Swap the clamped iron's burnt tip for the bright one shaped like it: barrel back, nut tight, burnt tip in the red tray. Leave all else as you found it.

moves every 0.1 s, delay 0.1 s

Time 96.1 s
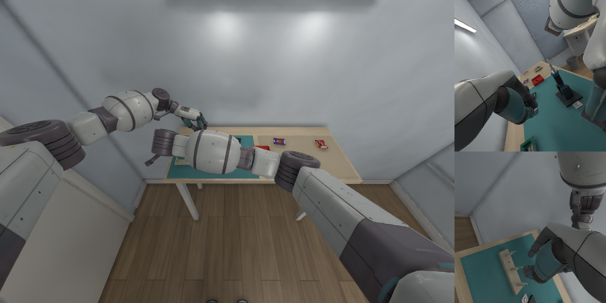C549 R442645380526594523449493586011t521535653i523580655m509554593e554604322 L462638413534594498406534507000t520448652i535434656m508437653e385571318 E500549

hold
R504506496
R506513493
R505516494
R502514498
R501513500 Li498506498
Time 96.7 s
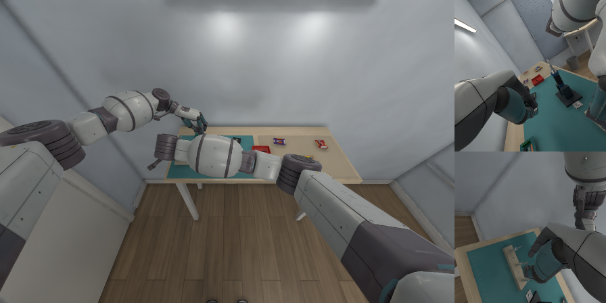C549 R444651378526594523449493586011t521535653i523580655m509554593e556607320 L462638413534594497406534507000t520448652i535434656m508437653e385571318 E500549

R500513500
R500513500e500503498
R500512500e500502499
R500507500
R500503500
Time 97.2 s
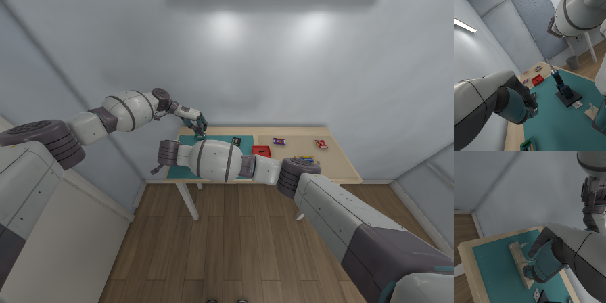C549 R444657378526594523449493586011t521535653i523580655m509554593e556609319 L462638413534594497406534507000t519448652i534434655m508437653e385571318 E500549

hold
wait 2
Rt500502500i500497500
Rt500504500i501495500
Ri501495500
Rt500504500i501495500
